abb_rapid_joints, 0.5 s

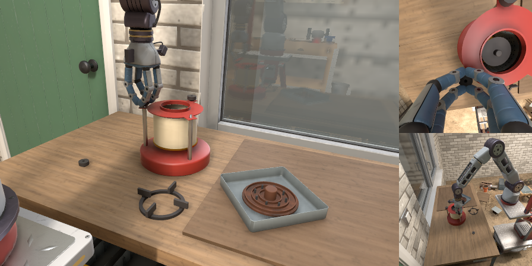R joints -9 33 106 0 40 110, 752 81 184, 1 0 -100, -20 -98 0, 0, tips 19 -6 147, 18 6 146, -18 7 146, -18 -5 145. Torso joints 522. Camera 119 -330 402, 86 33 -39, 38 -93 4
MoveAbsJ [-8.5,33.3,106.3,0.2,40.1,109.9], vmax, fine, tool0;
g_MoveTo 0.0;
Set_thumb [18.8,-5.7,146.7];
Set_index [18.4,5.7,146.4];
Set_middle [-18.4,6.9,145.8];
Set_ring [-18.4,-5.0,145.5];
Set_torso [522.3];

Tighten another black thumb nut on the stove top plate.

MoveAbsJ [-8.5,33.3,106.2,0.3,40.2,154.3], vmax, fine, tool0;
g_MoveTo 3.5;
Set_thumb [18.0,-11.3,146.7];
Set_index [18.4,11.9,146.5];
Set_middle [-18.4,13.4,147.0];
Set_ring [-18.4,-12.1,146.6];
